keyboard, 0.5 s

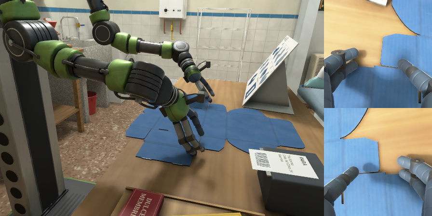R 108 315 568, 56 83 -2, -26 15 -96, 61, tips 0 -39 146, 12 37 147, -12 41 148. L 208 317 939, 62 76 -20, -21 -8 -97, 61, tips 0 39 145, 12 -38 146, -12 -40 147. Base. Camera 1206, 1 37 93, 100 -3 0

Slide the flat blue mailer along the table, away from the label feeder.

R> a59 w22 x1 middle 0 -1 0 L> a60 w22 x1 middle 0 1 0
